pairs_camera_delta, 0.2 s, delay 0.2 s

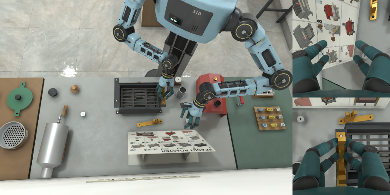R 104 -12 1144, -8 77 64, -99 -1 -12, 5, tips 19 -10 130, 19 11 131, -19 11 131, -19 -11 131. L 218 128 1047, -29 71 64, -12 -69 71, 56, tips 19 36 131, 19 -36 131, -19 -36 131, -19 36 131. Base. Camera 2026, 8 -35 -93

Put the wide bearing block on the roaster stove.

R: position x=+0 y=+0 z=+1 rotation rx=+0.1 ry=+0.0 rz=+0.0 grip=+20 thumb thumb_x=+0 thumb_y=-14 thumb_z=+0 index index_x=+0 index_y=+14 index_z=+0 middle middle_x=+0 middle_y=+14 middle_z=+0 ring ring_x=+0 ring_y=-13 ring_z=+0 | L: position x=+0 y=+0 z=+0 rotation rx=+0.0 ry=+0.0 rz=+0.0 grip=+1 thumb thumb_x=+0 thumb_y=+0 thumb_z=+0 index index_x=+0 index_y=+0 index_z=+0 middle middle_x=+0 middle_y=+0 middle_z=+0 ring ring_x=+0 ring_y=+0 ring_z=+0 | base forward=+0 left=+0 turn_left=+0.0
